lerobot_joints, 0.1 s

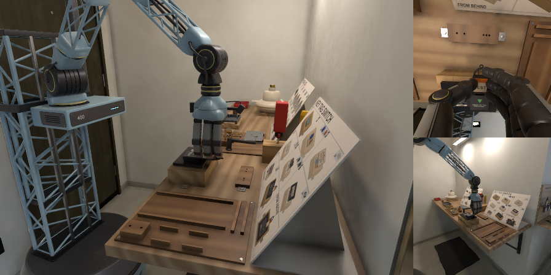R joints 16 39 10 93 -10 48 81, 769 -115 91, 0 -2 -100, 13 -99 2, 16, tips 0 -21 176, 30 7 176, 0 18 178, -30 18 179. Torso joints 510. Base. Camera 1051 -843 384, -36 88 -30, 93 37 -1
{"j1.pos": 16.0, "j2.pos": 39.3, "j3.pos": 10.3, "j4.pos": 93.3, "j5.pos": -10.1, "j6.pos": 48.2, "j7.pos": 81.3, "grip.pos": 10, "thumb_x.pos": 0.0, "thumb_y.pos": -21.0, "thumb_z.pos": 175.6, "index_x.pos": 30.3, "index_y.pos": 7.1, "index_z.pos": 176.3, "middle_x.pos": 0.0, "middle_y.pos": 18.1, "middle_z.pos": 178.4, "ring_x.pos": -30.3, "ring_y.pos": 17.7, "ring_z.pos": 178.6, "t1.pos": 509.5, "forward.pos": 0.0, "left.pos": 0.0, "turn_left.pos": 0.0}

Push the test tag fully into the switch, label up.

{"j1.pos": 16.0, "j2.pos": 39.3, "j3.pos": 10.3, "j4.pos": 93.4, "j5.pos": -10.1, "j6.pos": 48.3, "j7.pos": 81.3, "grip.pos": 1, "thumb_x.pos": 0.0, "thumb_y.pos": -19.1, "thumb_z.pos": 174.6, "index_x.pos": 30.3, "index_y.pos": 14.1, "index_z.pos": 177.3, "middle_x.pos": 0.0, "middle_y.pos": 18.1, "middle_z.pos": 177.4, "ring_x.pos": -30.3, "ring_y.pos": 16.7, "ring_z.pos": 177.6, "t1.pos": 509.5, "forward.pos": -0.1, "left.pos": 0.0, "turn_left.pos": 0.0}
